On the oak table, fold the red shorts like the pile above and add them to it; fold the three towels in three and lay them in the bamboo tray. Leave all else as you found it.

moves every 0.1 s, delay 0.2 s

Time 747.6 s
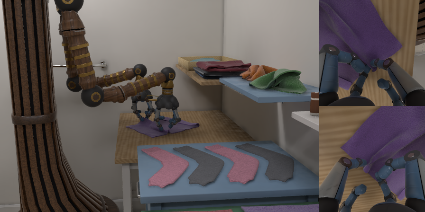C512 R508626722497600506577499564046t500463680i534500632m500529680r466500633e420574670 L474626766505600495423500436004t500507677i535500632m500483681r466500632e370575791

Rt500503498m500506499
Rt500509499m500496500
Rt500508500
hold
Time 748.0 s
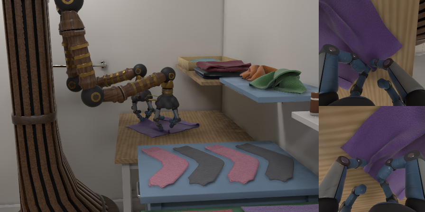C512 R508626722497600506577499564051t500466677i534500632m500536679r466500633e420574670 L474626766505600495423500436004t500507677i535500632m500483681r466500632e370575791

Rt500501500
hold
hold
hold
hold
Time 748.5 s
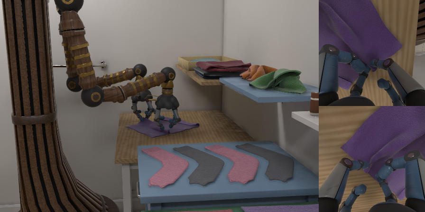C512 R508626722497600506577499564037t500473677i534500632m500530679r466500633e420574670 L474626766505600495423500436004t500507677i535500632m500483681r466500632e370575791

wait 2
R498503497
R497507494
R497508495
R498508498
R500507500
R500505500
